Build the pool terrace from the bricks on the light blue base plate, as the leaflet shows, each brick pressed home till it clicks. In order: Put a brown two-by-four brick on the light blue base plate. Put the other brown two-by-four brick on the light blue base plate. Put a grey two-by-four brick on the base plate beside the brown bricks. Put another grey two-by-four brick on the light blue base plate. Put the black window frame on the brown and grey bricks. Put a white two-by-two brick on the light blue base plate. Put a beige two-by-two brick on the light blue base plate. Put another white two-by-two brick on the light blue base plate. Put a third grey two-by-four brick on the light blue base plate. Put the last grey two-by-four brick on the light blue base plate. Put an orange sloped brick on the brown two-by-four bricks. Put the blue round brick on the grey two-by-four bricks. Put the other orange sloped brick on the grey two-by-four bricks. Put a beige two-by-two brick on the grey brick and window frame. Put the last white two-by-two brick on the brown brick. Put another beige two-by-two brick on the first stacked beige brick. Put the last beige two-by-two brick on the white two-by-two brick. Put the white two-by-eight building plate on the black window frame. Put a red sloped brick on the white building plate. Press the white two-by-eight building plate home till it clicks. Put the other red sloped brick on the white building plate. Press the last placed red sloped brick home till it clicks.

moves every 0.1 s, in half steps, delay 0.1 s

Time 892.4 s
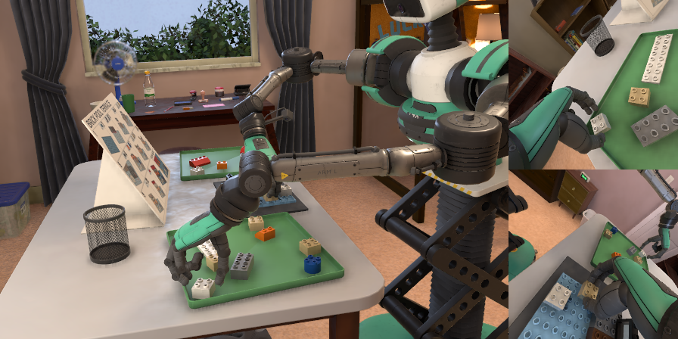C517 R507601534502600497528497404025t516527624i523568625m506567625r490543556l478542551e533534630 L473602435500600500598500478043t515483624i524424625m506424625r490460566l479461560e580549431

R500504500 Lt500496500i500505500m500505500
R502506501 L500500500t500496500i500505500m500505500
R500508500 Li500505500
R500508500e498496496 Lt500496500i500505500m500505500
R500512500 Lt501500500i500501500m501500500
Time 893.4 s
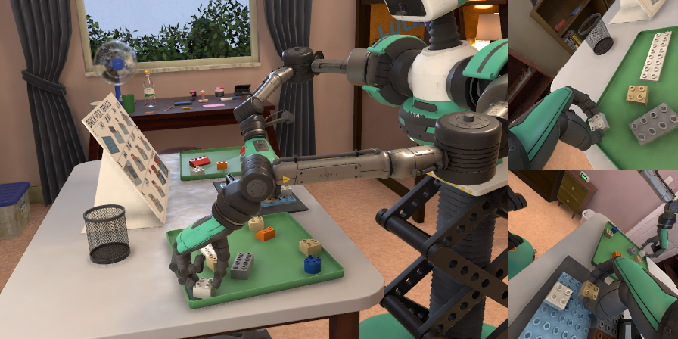C517 R507602534501600496528496404025t516527624i524567625m506567624r490543556l478542551e533534629 L474603435499600500597501478025t515474624i523435625m506434625r490460564l479461557e580549432

hold
R500534503t503536486i497482495m499484494 Lt506465484i498521492m498519492r500500497l500500498
R500524503t502528490i498486496m500488496 Lt507464483m499518492r500500497l500500498
R500514503t501524493i498489497m500490497
R499512502t501520494i499490497m500491497 Lt507463483i496518493r500499498l500499498
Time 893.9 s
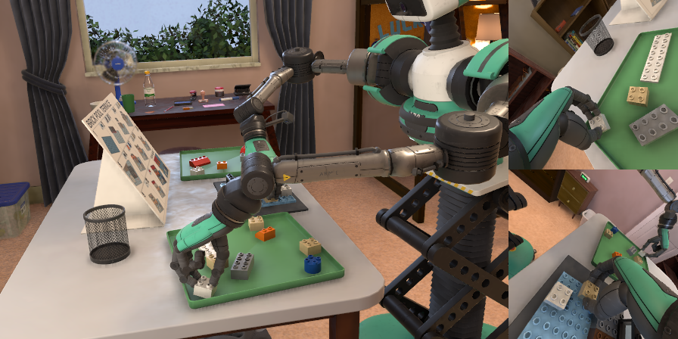C517 R507602534501600496529496404025t516527624i524567625m506567624r490543556l478542551e533534629 L474602435499600500598501478018t513471623i525438625m505437624r490460560l479460554e580549432

Rt501518495i499491498m500492498
Rt501518495
Rt501523493i498489497m500490497 Lr499499499l500499499
Rt502527491i498486496m499487495
R502510501t503536485i497481494m499483493
R500506500t504538484i497480494m499482493 Lt508463483r500499499
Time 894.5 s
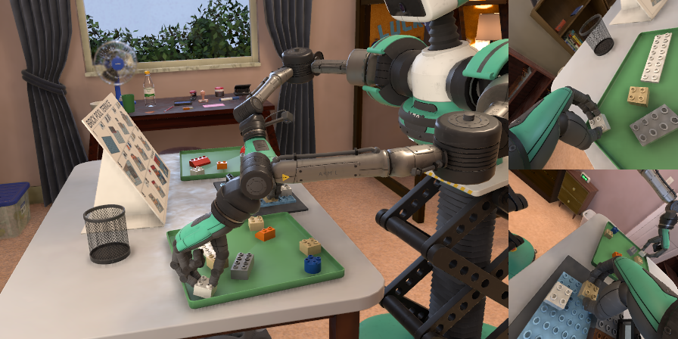C517 R507602534502600496529496404026t516527624i524567625m506567624r490543556l478542551e533534629 L474602435500600501598501478018t514471624i524439625m507438624r490458557l478459551e580549432

R499502502
R500502503
R502504504
R499504502
R500508500
R500514500
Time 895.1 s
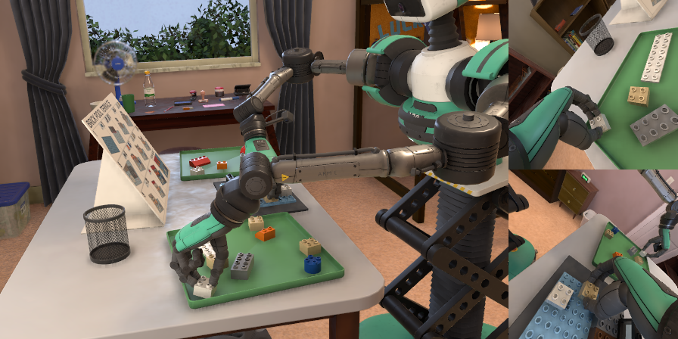C517 R507602534502600497529496404025t515527624i523568625m506567625r490543556l478542551e534534630 L473602435500600500597500478018t514471624i524439625m507438624r490458556l478458551e580549432

R500522500
R499526502
R499526502
R499530502
Lt508462482m498516493r500499499
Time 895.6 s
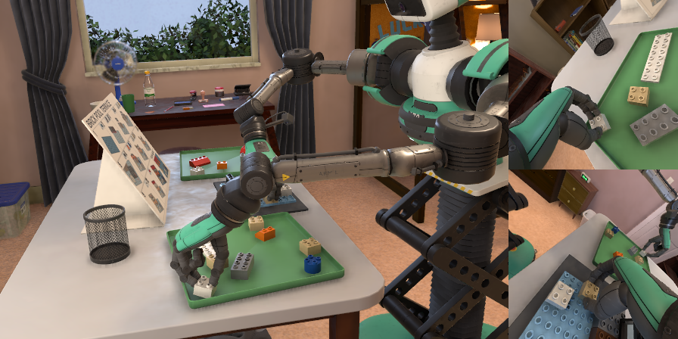C517 R507603534501600496529496404025t515527624i523567625m506567625r490543556l478542551e533535630 L474602435499600500597501478018t514471624i524439625m507438624r490458556l478458551e580549432

R500530503
R499524502t503532488i499484495m500485495e498500499
R499512502t502524492i499488496m500489496e498496499
R499506502t501519494i499490497m500491497e498496499
Rt501516496i499492498m500493498
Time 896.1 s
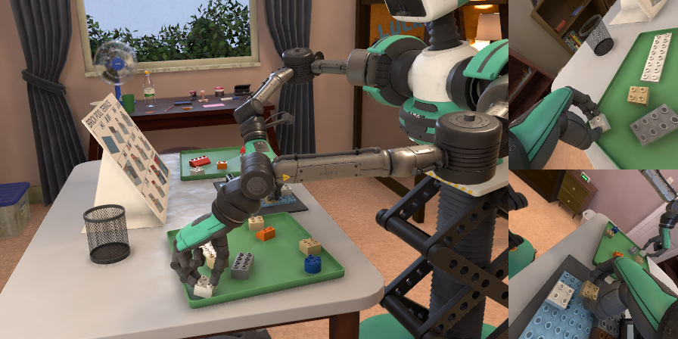C517 R507603534501600496529496404025t516527624i524567625m506567625r490543556l478542551e533534629 L474602435499600501597501478018t514471624i524438625m506438624r490457556l478458551e580549432

Rt501514496i499493498m500493498
Rt501516496i499492498
Rt501521494i499489498m499490497
R500506500t501518495i499491498m499491497 L500506500
R500502500t500506499i500497499m500497499 L500492503
R500500500t500499500i500501500m501500500 L502474510500498500500
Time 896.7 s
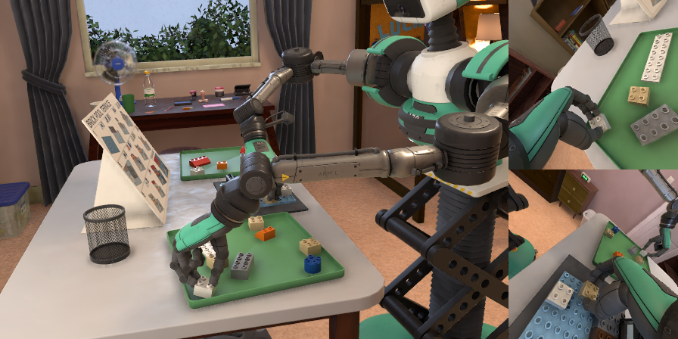C517 R507603534502600497529496404026t516526624i524568625m506568625r490543556l478542551e533534629 L474602435500600500598500478018t515471624i524438625m506438624r490457556l478458551e580549431

Rt500499500i500502500m501502500 L510458542500494500500t505462482i496521492m500518492
R499496502t500498500i500502500m500502500 L522452577500492500500e523470478
R500482503t500498500i500502500m500503500 L532464609500488500500e521472481
R500466510t500498500i500502500 L537480621500486500500e513480487
R495454537500504500500t500494500i500505500m500505500r500499502l500499501 L537494629501486498500e501490498
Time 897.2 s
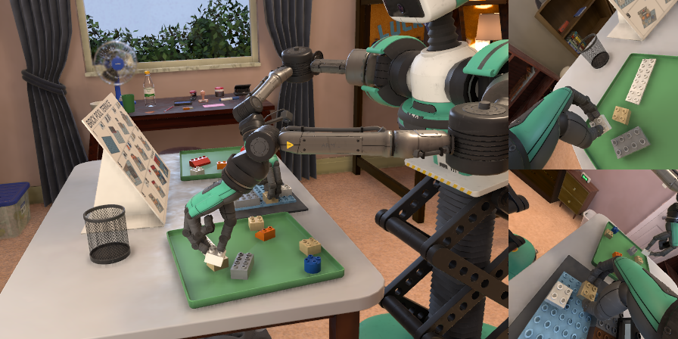C517 R507601534502600497529496404033t516523624i524571625m507571625r490543556l478542551e533533630 L478593452500600500599500484013t517469624i522441625m509441624r490457556l478458551e584544428

R490454572500506500500r500500504l501498505 L538496627501486498500e491492505
R486466602500508500500r500499504l500498504 L537494629501486498500
R485488619500510500500m500502500r500498506l501499506 L538494630500484500500
R484500627503510500500r500499504 L535494630500484500500
R483504628503510500500r500500503l501500504e567512557 L537496629500486500500
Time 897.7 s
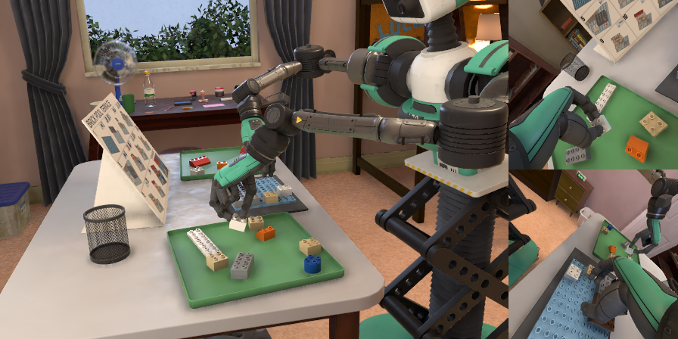C517 R504593556501600497523497403043t516518624i524576625m507576625r490541562l478539556e544533643 L488592483500600500600500497013t516469624i522441625m509441624r490457556l478458551e581542429

R484504627503510500500t499499500r500500502e565508551 L538496627501486498500
R484504627501510498500e561508542 L538494627501486498500e447494558
R484506627503510500500 L538496627501486498500e444498568
R481504627502510501500r500499501 L535492627500486500500e447494578
R481506627502510501500 L538494627500486500500e447498586
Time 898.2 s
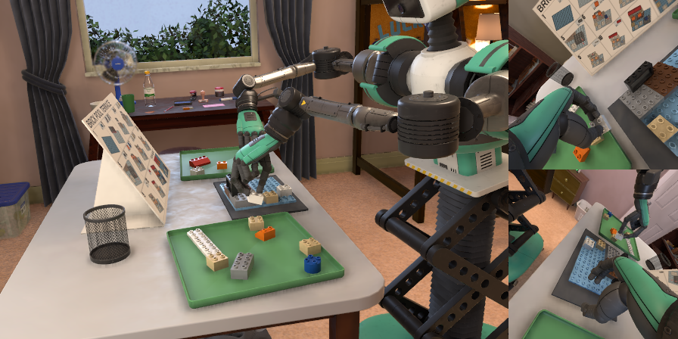C517 R499594588500600498514498401044t515517624i524576625m507576625r490541565l479539559e560536656 L497591515500600500600500509013t516469624i522441625m509441624r490457556l478458551e569542442

R484504627503510500500 L538496627500484500500e450500596
R482504625503510500500r500500501 L538498627500484500500e455502605
R481504624503512500500 L536500626500486500500e464502610
R483506621503510500500 L534516616500488500500e475510606
R488510609503508500500 L529536597500490500500e485518594
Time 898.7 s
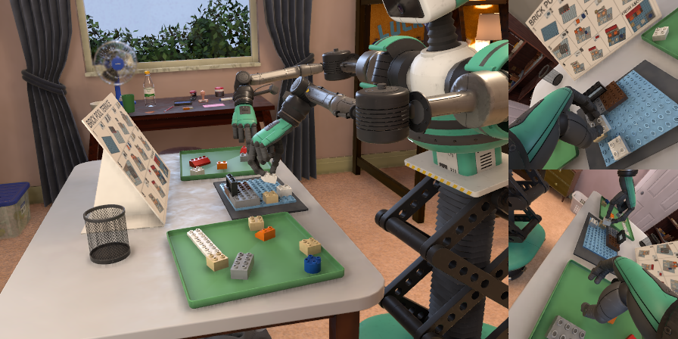C517 R494595620500600499504499400044t515517624i524576625m507576625r490540566l479540559e570538660 L506590547500600500598500522013t516469624i522441625m509441624r490457556l478458551e557542467

R490516575502506501500 L520546561
R494522539 L507542526502496501500
R497516513503502500500 L502528504
R499506502
hold
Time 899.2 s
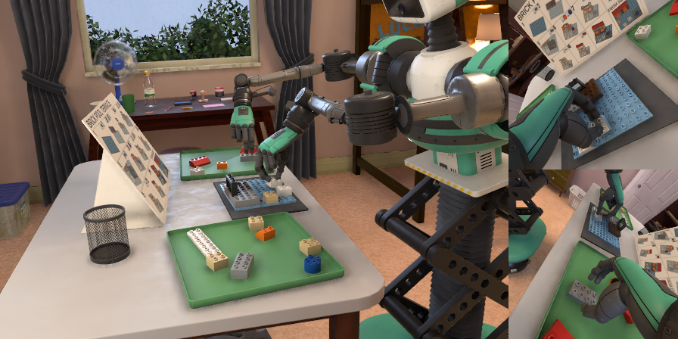C517 R492599634500600500501500400044t515517624i524576625m507576625r490540566l479540559e570539660 L509599558500600500596500527013t516469624i522441625m509441624r490457556l478458551e555546481

hold
R500500500 L500482500
L497464495500502500500
L487448471501508496500
L475446443502516491500
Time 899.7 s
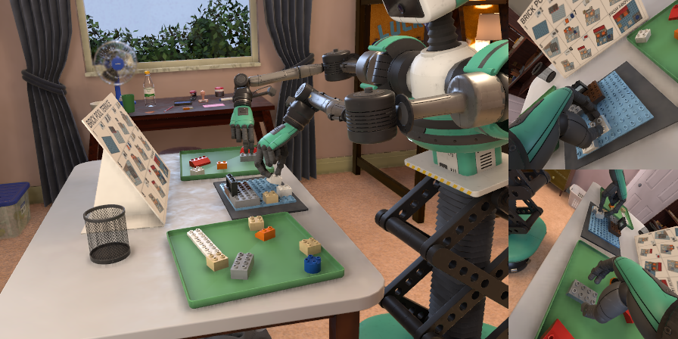C517 R492599634500600500500500400044t515517624i524576625m507576625r490540566l479540559e570538660 L509595557500600501597500525013t516469624i522441625m509441624r490457556l478458551e555545480

L459462412505526488500e515482409
L451488393504534485500e524492398
L446508380503536484500
L446514380503536484500
L446516380503536484500
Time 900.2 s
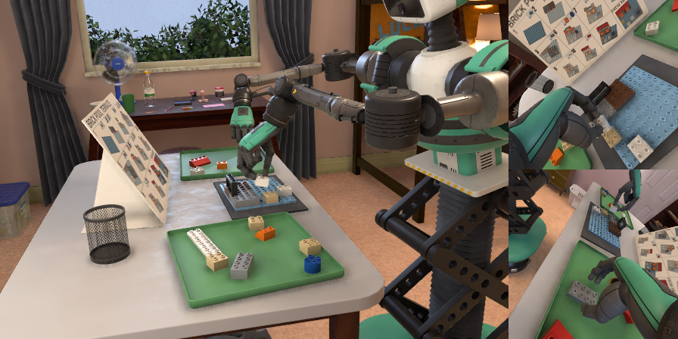C517 R492599633500600500500500400044t515517624i524576625m507576625r490540566l479540559e570538660 L499590533512599502599488501013t516469624i522441625m509441624r490457556l478458551e560542460

L446518380501536483500
L444518382498536483500
L446518383498536483500
L449524388499534486500
L455532401497532487500
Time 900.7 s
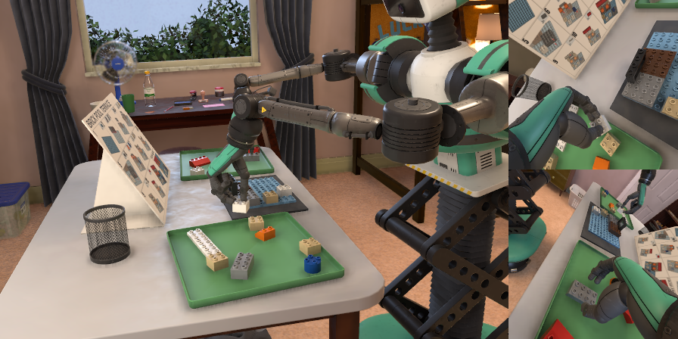C517 R492599633500600500500500400044t515517624i524576625m507576625r490540566l479540559e570538660 L485594504526596497592474471012t516469624i522442625m509441624r490457556l478458551e565545449

L471538435496522492500
L485538467497512497500e494506513
L496528489
L500514497
L502506501
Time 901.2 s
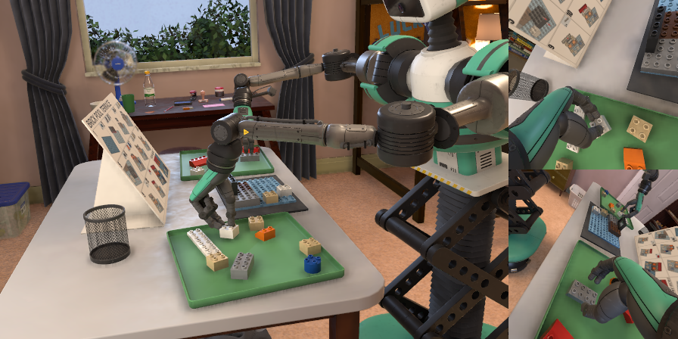C517 R492599633500600500500500400044t515517624i524576625m507576625r490540566l479540559e570538660 L480602492530595492586469459012t516469624i522442625m509441624r490457556l478458551e564547452

hold
hold
Lt503466484i499515493m496513493r500500501
L500498500t501483494i501502498m497502498r500500503l500501501
Lt500505500i501488501m499489501r500502507l501502506
Lt500513501i501483501m500483502r500503508l500502505
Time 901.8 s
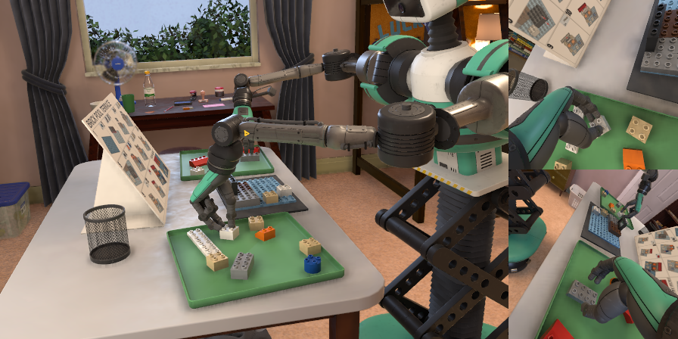C517 R492599633500600500500500400044t515517624i524576625m507576625r490540566l479540559e570538660 L480603492530595491586470459013t515469624i523441624m506441624r490457557l478459551e564548452

Lt499517501i501483500m500483501r500502506
Lt499512501i500491500m500491501r500501503l500500502
Lt500504500i500498500m500498500r500500502
Ll501500502
Lt500499500
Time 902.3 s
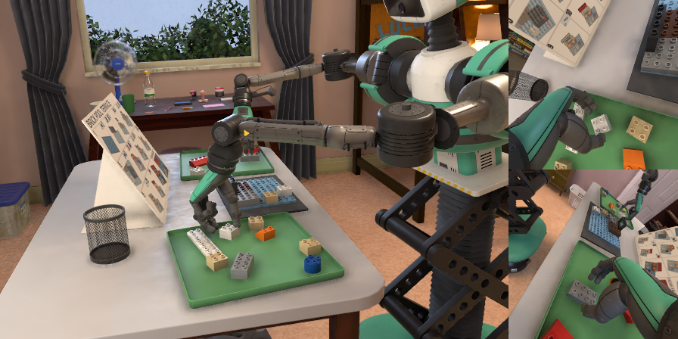C517 R492599633500600500500500400044t515517624i524576625m507576625r490540566l479540559e570538660 L480603492530595491586470459045t515483624i524423625m506423626r490460565l478461557e564548452

Ll500500502
hold
L501498498
L504494498502500507500
L508490496504498517500
L514484493509496530500
L518480491512496539500
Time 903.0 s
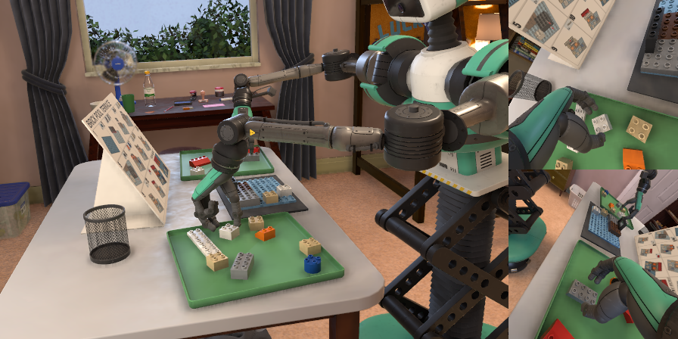C517 R492599634500600500500500400044t515517624i524576625m507576625r490540566l479540559e570538660 L480601491522597493589477460043t515482624i524424625m506424625r490460566l478461560e566548449

L518480494512498536500
L513486497508498525500
L506494499503498513500
L500498500502500504500
hold
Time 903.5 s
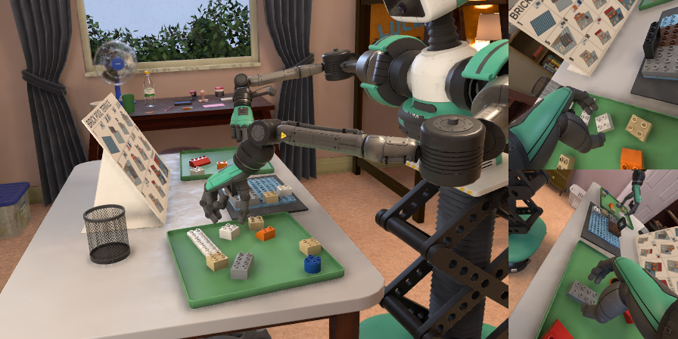C517 R492599633500600500500500400044t515517624i524576625m507576625r490540566l479540559e570538660 L483598490500600500592500461043t515482624i524424625m506424625r490460566l478461560e577551436

hold
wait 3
L501500498
hold
hold
L500500500
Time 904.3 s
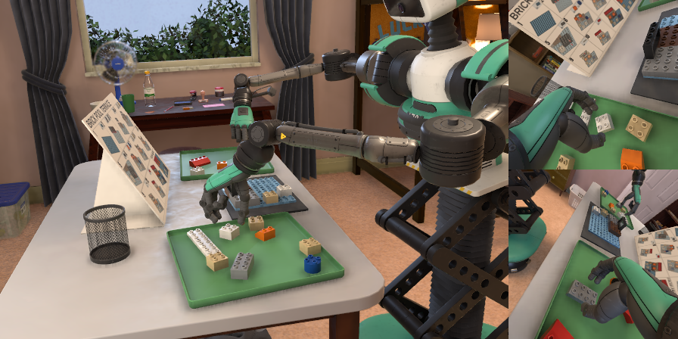C517 R492599633500600500500500400044t515517624i524576625m507576625r490540566l479540559e570538660 L483598490500600501592500461043t515482624i524424625m506424625r490460566l478461560e577551435

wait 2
L500502503499508502500
L500504503499516502500
L501504506500522500500
L499504504498522499500
L500510503
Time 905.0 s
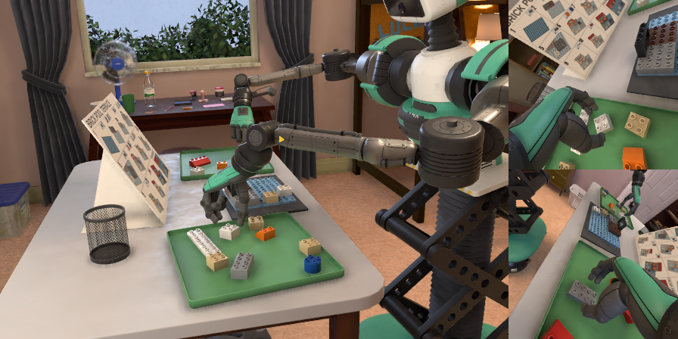C517 R492599633500600500500500400044t515517624i524576625m507576625r490540566l479540559e570538660 L482599491500600500587500451043t515482624i524424625m506424625r490460566l478461560e577552436

L500516500500506500500
L501522498
L501520498t500497500i500503500m500503500
L500516500t500495500i500505500m500505500
L500510500i500505500m500505500
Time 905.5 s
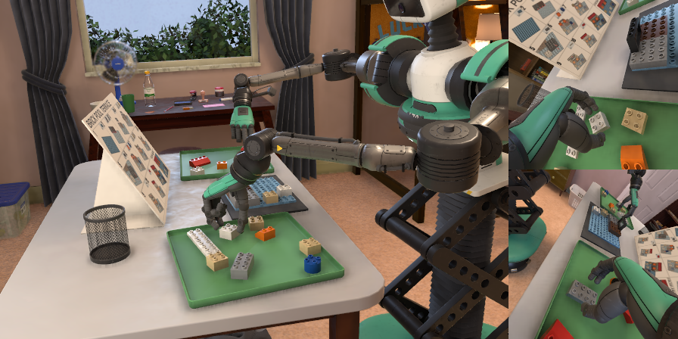C517 R492599633500600500500500400044t515517624i524576625m507576625r490540566l479540559e570538660 L482603491500600500585500447040t515481624i524426625m506425625r490460566l478461560e576554437

Lt500496500i500505500m500505500
Lt500496500i500505500m500505500
Lt500496500i500505500m500505500
Lt500499500i500505500m500505500
Lt500492498i499503499m500504498
L502498501t502476493i499510497m499510496r500500498l501500498
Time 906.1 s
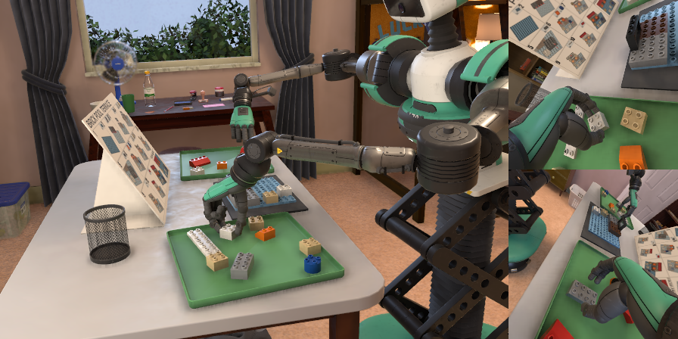C517 R492599633500600500500500400044t515517624i524576625m507576625r490540566l479540559e570538660 L482604491500600500585500447029t515477625i524433626m506433626r490460566l478461560e576554437

L502484504500498500500t504462485i498516494m499515492r500500497e498486496
L505468512500496500500t505461483i498518493m499518492l501500497
L517458542499484502500t505461483i497520493m499519491r500500497
L532458575500474500500r500500497l500500498
L541468604500464500500l500500498
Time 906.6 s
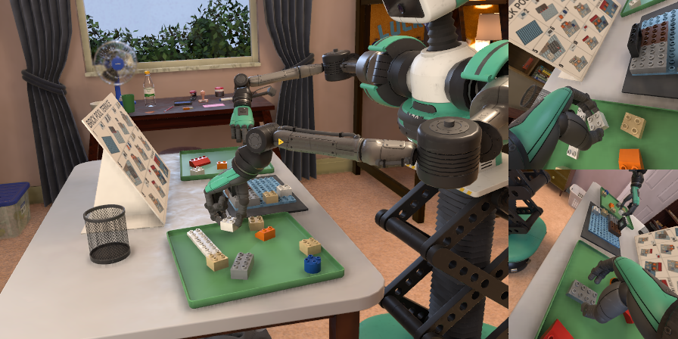C517 R492599633500600500500500400044t515517624i524576625m507576625r490540566l479540559e570538660 L484600494500600500587500451025t515474624i524434625m506433625r490460563l479461557e576551436

L545478612500460500500t504462483r500500497l500500498
L547484619500458500500
L547484619500458500500m500519492r500499497l500499498e453494567
L549484620500458500500e448492582
L548484617500456500500e450492596
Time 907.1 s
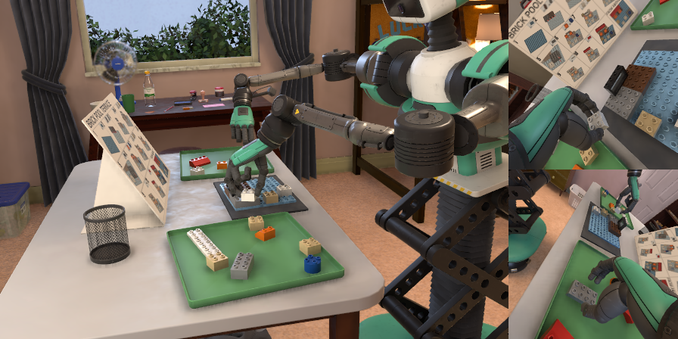C517 R492599633500600500500500400044t515517624i524576625m507576625r490540566l479540559e570538660 L495594522500600499598500482025t515474624i523433625m506434625r491460559l479460554e568550446

L550488619500456500500i498521493r499499498l500499498e452498608
L547494616500458500500e460500618
L543514605500464500500e473508612
L535532586500470500500
L524544553500480500500r500498499
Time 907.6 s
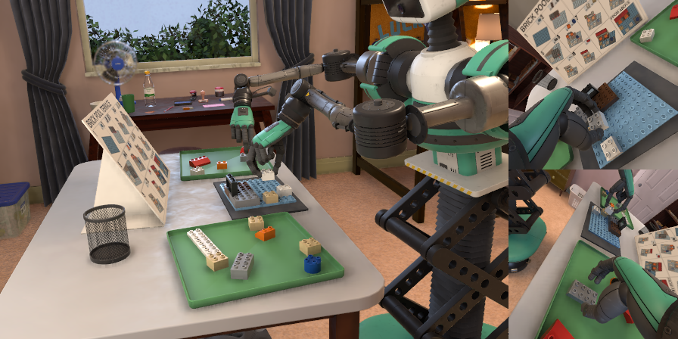C517 R492599633500600500500500400044t515517624i524576625m507576625r490540566l479540559e570538660 L506592551500600499598500518025t515473624i524433625m506433625r490458556l478459551e557549473

L511540522
L502524501
hold
L500500500
hold
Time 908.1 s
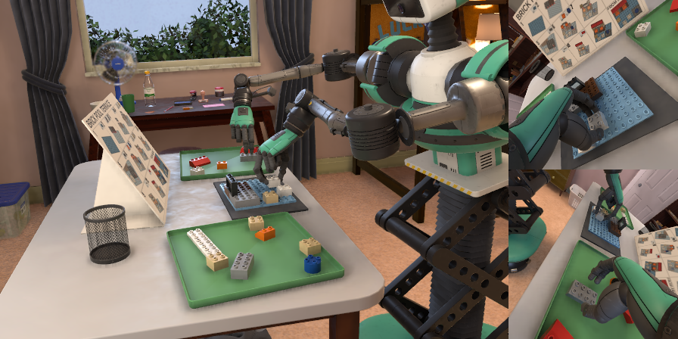C517 R492599633500600500500500400044t515517624i524576625m507576625r490540566l479540559e570538660 L509600557500600499596500527025t515474624i524433625m506433625r490457556l478459551e557553481

hold
R502506501 L498502499502500501500
R503514503 L500504497503500503500
R503522503 L500506497503500503500
R502524501t500503500i500497500m500498500 L500504500503500503500
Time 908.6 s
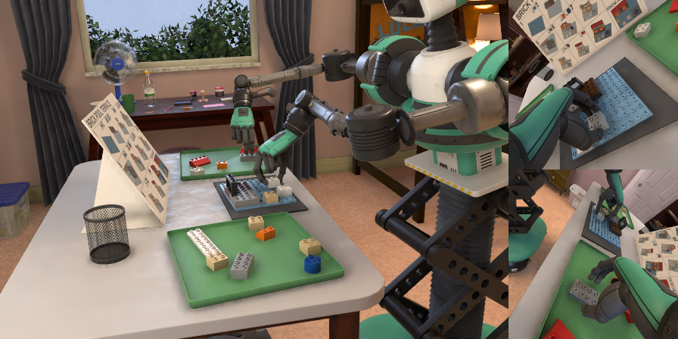C517 R492600634500600500500500400044t515517624i524576625m507576625r490540566l479540559e570539660 L509601557499600500596500526025t515473624i524433625m506433625r490457556l478459551e557553480

R501520498t500505500i500495500m500496500 L500504500
R500514500m500496500 L500506500
Rt500504500i500495500m500496500 L501508498
Rt500503500i500495500m500496500 L500508497
Rt500503500i500495500m500496500 L500512500
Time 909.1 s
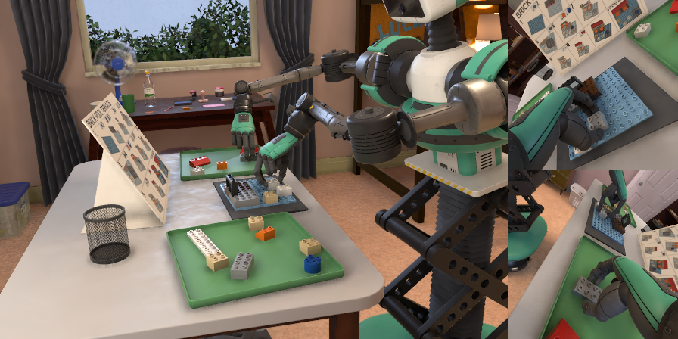C517 R492605634500600500500500400035t515522624i524570625m507572625r490540566l479540559e569539660 L509602557498600502596501526025t515474624i524433625m506433625r490457556l478459551e557554480

Rt500504500i500495500m500496500 L500518500
Rt500499500i499500500m500496500 L502522501
Rm500496500 L503524500
Rt501508498i499495499m500497499r500500499 L503526500
Rt502526493i499487497m499492497r500500497l500500498 L501528498
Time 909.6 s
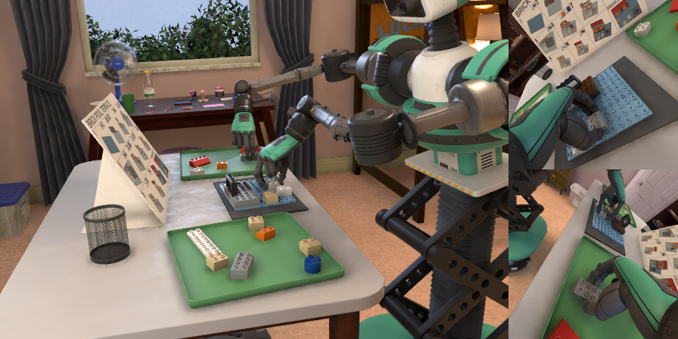C517 R492605634500600500500500400030t515522624i523567626m507567625r490540566l479540559e569539660 L509603557497600502596502526025t515473624i524433625m506433625r490457556l478459551e557555480

Rt504538486i498481494m499486494 L500530500
Rt505540483i497480492m499483492r500500497l501500497 L500526500t503470489i498515495m499515494
Ri497478492m499481491r500500497 L501516498t501489498i499505499m500505499
Rl501501498 L501506498t500499500i500499500m500500501e498494499
Rr500500497l500500498 L500504500t500499500i500501500m500501500
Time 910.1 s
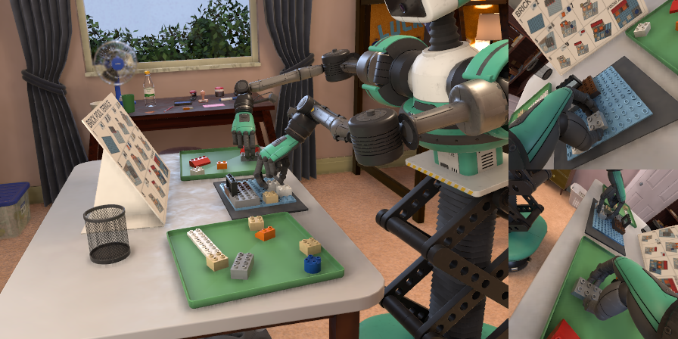C517 R492605634500600500500500400025t515526624i523566625m506567625r490540563l479540557e569539660 L509603557497600502596502526025t515474624i524433625m506433625r490457556l478459551e557556480

Rl500500498 Lt500499500i500501500m500501500
Rr500501497l500500498 Lt501492499i499503499m500503499r500503510l501502508
Lt502482496i499508498m500508497r500503508l501502506
Rr500501498l500501498 Lt503472491i498513496m499513495r500501504l500501503
R501494496500496500500 Lt501486497i499506499m500506498r500499497l500500498
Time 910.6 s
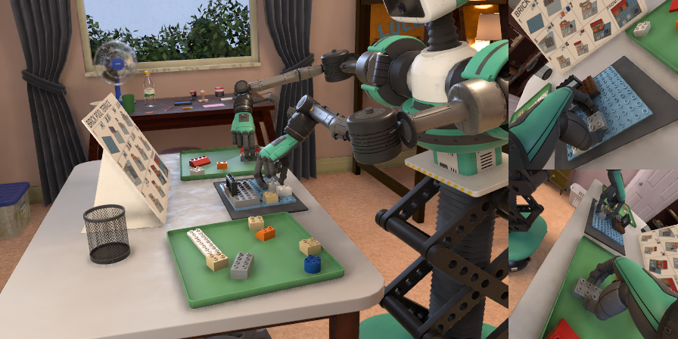C517 R492605634500600500500500400025t515526624i524566625m506566625r490541559l479540553e569539660 L509603557498600502596501526027t515475624i524432625m506432625r490460562l479461557e557554480

R503480487500490500500r500501498l500501498 L500500500t500501500i500499500m500500501r500499495l500500498
R508474465500472500500 L500498500t500503500i500498500m500499500r500499496l500499498
R516478436500448500500 Lt500503500i500498500m500498500r500500498
R521484411498428499500r499501499 L501490498t500503500i500498500m500497500r500500499l500499498
R523488403498418499500 L501474496500498500500t500503500i500497500m500497500
